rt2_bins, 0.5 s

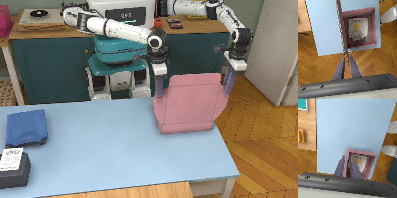R 554 29 1013, 1 8 -100, -98 18 0, 19. L 608 329 1012, 0 -3 -100, -98 17 0, 19. Base. Camera 1492 -381 1788, -73 29 -62, 33 94 4

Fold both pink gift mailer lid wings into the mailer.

0 128 128 121 128 128 128 216 128 128 122 128 128 128 216 128 128 128
